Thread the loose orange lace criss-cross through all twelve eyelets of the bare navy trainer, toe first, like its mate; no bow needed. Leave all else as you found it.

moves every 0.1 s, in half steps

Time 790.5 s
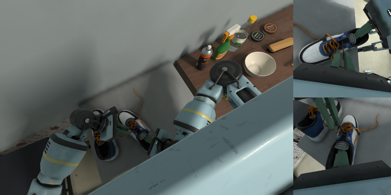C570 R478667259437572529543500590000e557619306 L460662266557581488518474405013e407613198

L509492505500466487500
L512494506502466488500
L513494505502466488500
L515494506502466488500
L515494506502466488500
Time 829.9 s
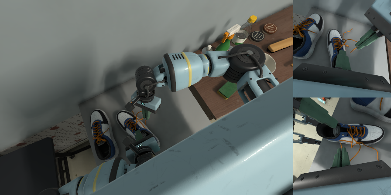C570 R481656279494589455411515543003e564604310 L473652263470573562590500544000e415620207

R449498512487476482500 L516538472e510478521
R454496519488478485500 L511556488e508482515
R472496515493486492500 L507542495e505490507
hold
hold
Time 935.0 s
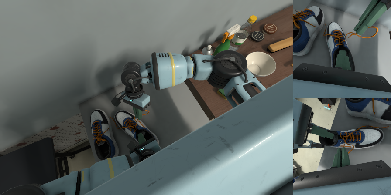C570 R474653279498583445416528546003e552608307 L473661262469572562589499545000e426579219

R507512495473482509500 L501520498
R505510494473482509500 L504520497
R502512492476484508500 L502518496
R500514491480486508500 L502516496
R498510495488492505500 L504514497
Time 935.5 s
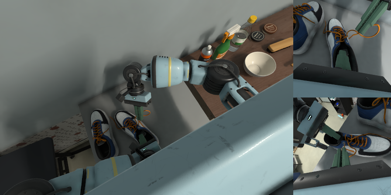C570 R475656278502570428408530527003e550616304 L473666261469572562589500545000e427583220

L504512497
R500500500
L501502498
hold
hold
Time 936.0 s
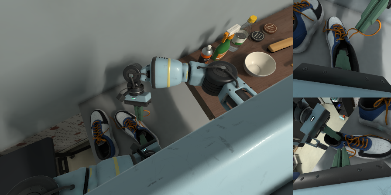C570 R475657277502567426407529524003e550617304 L474668261469572562589499545000e427585221

hold
hold
hold
R497496496
R496494494
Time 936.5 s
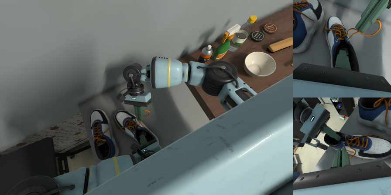C570 R475656277502567426407529524003e550617304 L474668261469572562589500545000e427585221

R498496495
hold
hold
hold
R500500500
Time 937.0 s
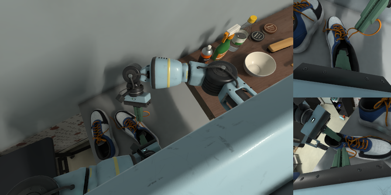C570 R474656276502567426407529524003e549616304 L474668261469572562589500545000e427585221

hold
hold
hold
R501504498
R502508496
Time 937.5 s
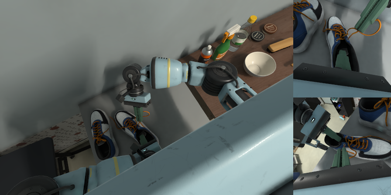C570 R474656276502567426407529524003e550617304 L474668261469572562589500545000e427585221

R501510494
R499508493
hold
hold
hold
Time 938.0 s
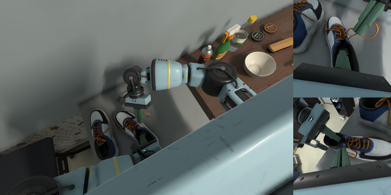C570 R474658275502567426407529524003e550618304 L474668261469572562589499545000e427585221

hold
R499504497499500502500
R499508493498502504500
R499512493498504504500
R500512496495506504500
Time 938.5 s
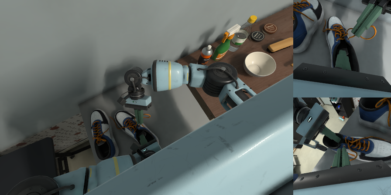C570 R474659274501567426407528525003e551619304 L474668261469572562589499545000e427585221

R499510497493508505500
R498508495493510505500
R499504497496508503500
hold
hold
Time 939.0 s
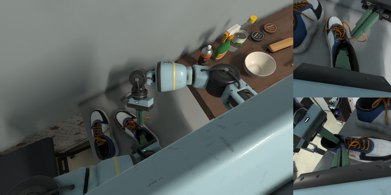C570 R474661273493564423408526530003e554622304 L474668261469572562589500545000e427585221

hold
hold
hold
hold
hold
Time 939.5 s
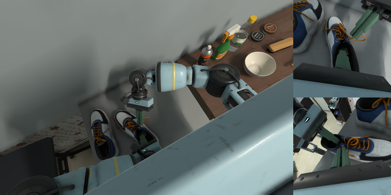C570 R474661273493563423408526530003e554622304 L474668261469572562589500545000e427585221

R498502499498490504500
R496502500497480505500
R494502499497476505500
R496502500497476505500
R496502500496476507500
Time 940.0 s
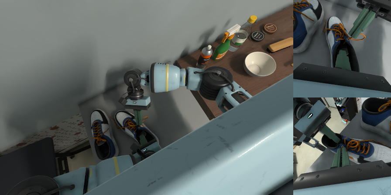C570 R473661273503562421404523514003e547622302 L474668261469572562589500545000e427585221

R496502500498476508500
R495502497500474509500
R495502497501474507500
R496502498499478506500
R496502498499480506500
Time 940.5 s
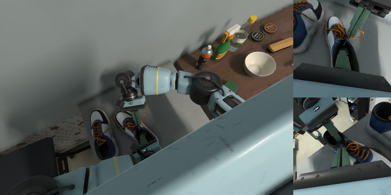C570 R472662273516561422402516492003e538621297 L474668261469572562589499545000e427585221

hold
hold
hold
R498502499500500500500
hold
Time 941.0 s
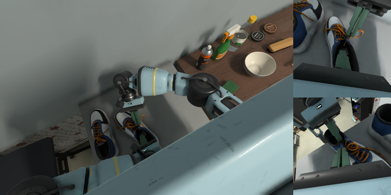C570 R472662273519561423402514486003e536621296 L474668261469572562589500545000e427585221

hold
hold
hold
hold
R500500500502502501500 L509488491
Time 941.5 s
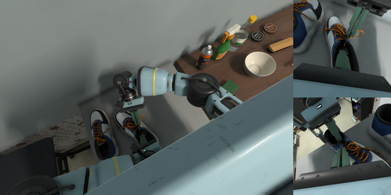C570 R472662273519561423402514486003e535621296 L474668261469572562589500545000e427585221

R499500502502504501500 L518478482e511484505
R499500502502504501500 L521486481e513490509
R499500502502504501500 L515504483e514504512
L510522489
R499500502502502501500 L504530497
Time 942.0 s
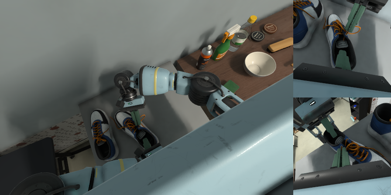C570 R472662273517562424402514489003e537621297 L478667257469572562589499545000e431585224

L492524507
L486524513
L484526514
hold
hold
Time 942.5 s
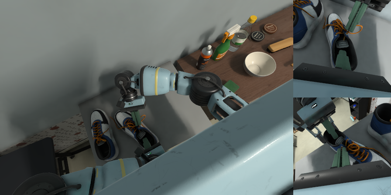C570 R472662273516563424401513490003e538621297 L477668257469572562589500545000e430586223

hold
hold
hold
R499500497
R499500497
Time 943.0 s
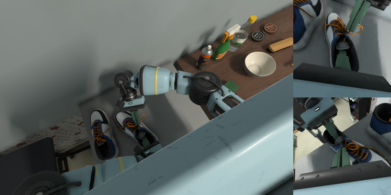C570 R472662273516563424401513490003e538621297 L476670259469572562589500545000e430587223

L499506497
hold
hold
hold
hold
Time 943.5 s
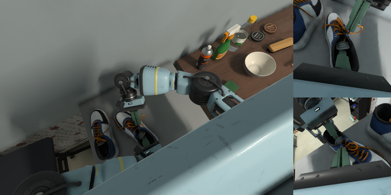C570 R472662273516563424401513490003e538621297 L476670259469572562589500545000e430587223

L498502499
L495500502
L494500504
L493500505
L495498506
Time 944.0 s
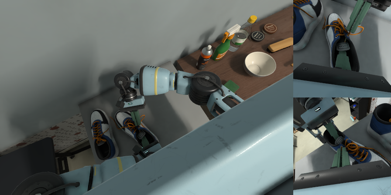C570 R472662273516563424401513490003e538621297 L475670259469572562589500545000e429587223

R500500500 L495496504
hold
hold
hold
hold
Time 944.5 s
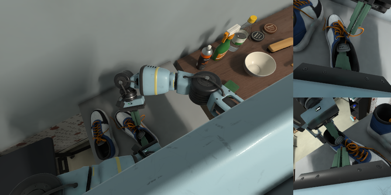C570 R472662273516563424401513490003e538621297 L474669260469572562589500545000e428586222

R503500499502510496500 L501502498
R503500499503522495500 L501504498
R505498498502526492500e537498519 L503504499
R505498498502526492500
R504498497504526493500
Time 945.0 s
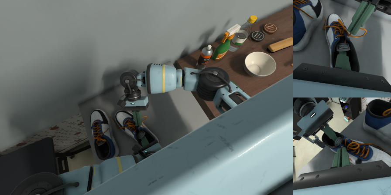C570 R473661272505564424402519510003e545621301 L475670260469572562589500545000e429587222

R504502497504526493500
R504500497504526493500
R504500497504526493500
R504500497503520495500
R502500496502514496500
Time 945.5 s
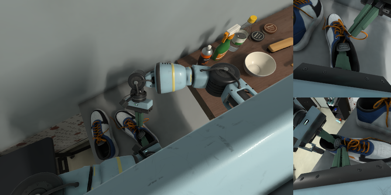C570 R473661272493567426408524530003e554621305 L475670260469572562589500545000e428587222

R499502497501508498500
hold
R500500500
hold
hold
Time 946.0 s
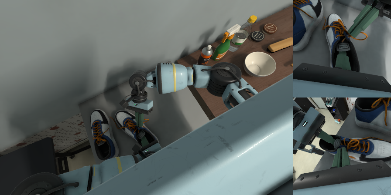C570 R473661271491567426409525533003e555621305 L475670260469572562589500545000e428587222

hold
R499502502
R500502504
R501502503
hold
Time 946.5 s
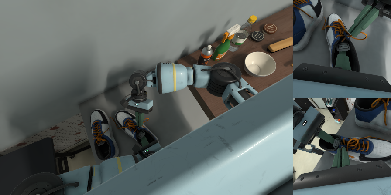C570 R473662272491567426409525533003e555621305 L475670260469572562589500545000e429587222

hold
hold
hold
hold
R497500501499492502500
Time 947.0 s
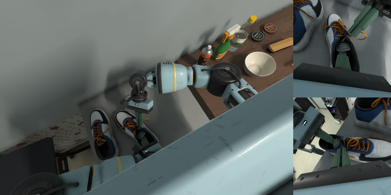C570 R473662272491567426409525533003e555621305 L475670260469572562589500545000e429587222

R497500501498484504500
R496500500500482504500
R497500501500482504500
R497500501499482506500 L499498502
R497500501497484505500 L497494501
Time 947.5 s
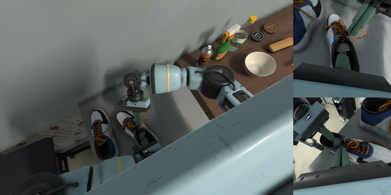C570 R473662272501566425403520517003e549621303 L475669260469572562589500545000e428587222

R498500499499490502500 L497492501e501488498
L499494502
L499496502
L499496502
hold
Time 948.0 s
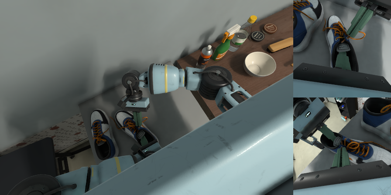C570 R472662272503566425403520514003e547621302 L474668260469572562589499545000e428585222

hold
hold
hold
R499500502502490505500 L501506498
R497498501503482508500 L502510496
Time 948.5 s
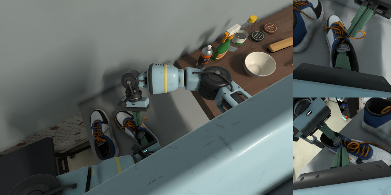C570 R472662272505566425402517509003e547621302 L475669260469572562589500545000e428585222

R496498500503478508500 L502508496
R496500500503480508500
R497500501503480508500
R497500501503482508500
hold
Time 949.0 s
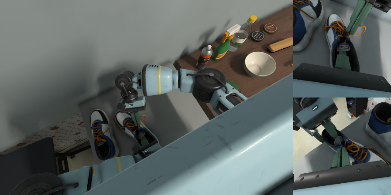C570 R471661272512569428401510492003e541620300 L475669260469572562589500545000e429586222

hold
hold
hold
hold
R501500498499506497500
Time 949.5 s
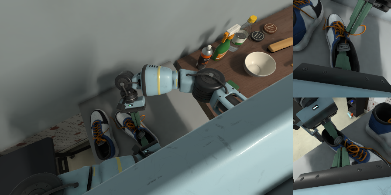C570 R471661272512569428401510493003e541620299 L475669260469572562589499545000e429586222

R503500499498514495500
R504500500497520492500
R503500499497520492500
R503500499498518495500
R503500499498516495500
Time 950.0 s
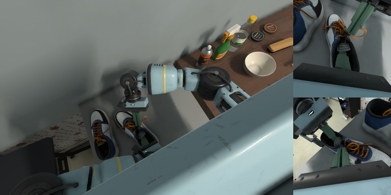C570 R472661272505567426402517509003e546621301 L475669260469572562589499545000e429586222

R502500501499510497500
hold
R498500499500500500500
hold
hold
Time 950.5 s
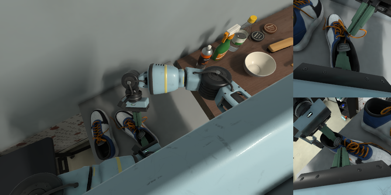C570 R472661272503567426402518512003e547621302 L475669260469572562589499545000e429586222

hold
R500500500501506498500
R502500501499510497500
R503500499499512497500e514494507
R503500499500510496500
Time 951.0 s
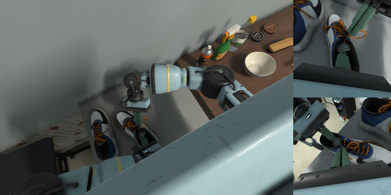C570 R473661272499567425404520518003e549621303 L475669260469572562589500545000e429586222

R500500500501506498500
R500502500 L500502500
hold
hold
hold
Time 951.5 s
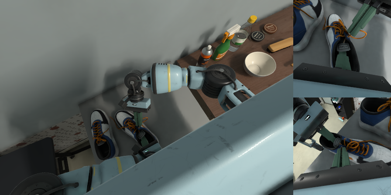C570 R473662272498567426404520520003e550620303 L475670260469572562589500545000e429586222

L499498502
L499496502
L499494502
L499494502
L496494503
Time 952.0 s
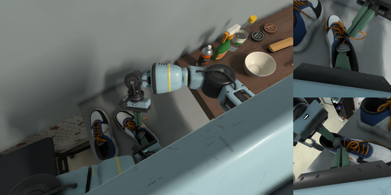C570 R473662272498567426404520520003e550620303 L475669260469572562589499545000e428585222

L496494503
L497494501
L499496502
hold
L500498500
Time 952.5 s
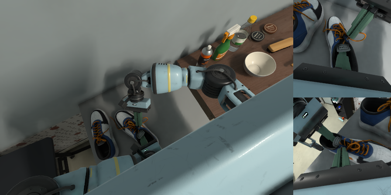C570 R473662272498567426404520520003e550620303 L474667260469572562589499545000e428584221

hold
L500500500
hold
hold
L499498502
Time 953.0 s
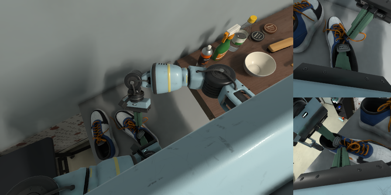C570 R473662272498567426404520520003e550620303 L474667260469572562589499545000e428584221

hold
L499496502
hold
hold
L500498500
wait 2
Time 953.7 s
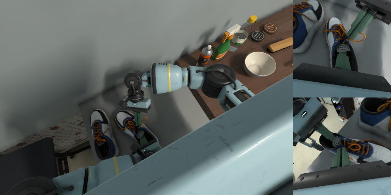C570 R473662272498567426404520520003e550620303 L474667261469572562589499545000e428584221

R500500500500500500510
hold
hold
hold
R500498500
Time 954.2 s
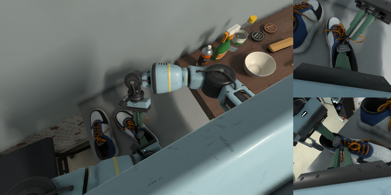C570 R473662272498567426404520520013e550620303 L474667261469572562589499545000e428584221

R498486504
R495476506498502499500
R491474495495510497500
R490480479489516495500
R490486468486520493500
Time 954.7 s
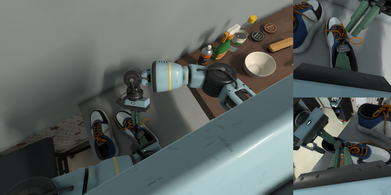C570 R471657272496565424405522524013e551619304 L474667261469572562589499545000e428584221

R491492461486520493500
R496504469
R502512479498504499500
R503512490
hold
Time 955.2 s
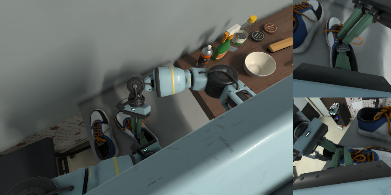C570 R470657264490560420410528532013e553623304 L474667261469572562589499545000e428584221

hold
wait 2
R499502502
R501506503
R503510504
R504510502
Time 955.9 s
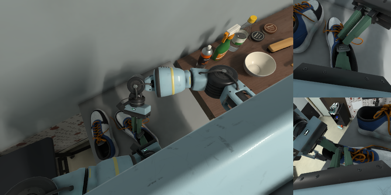C570 R470659264490560420410528532013e553623304 L474667261469572562589499545000e428584221

R503508499
R502508496
hold
R500500500 L500500500
hold
hold
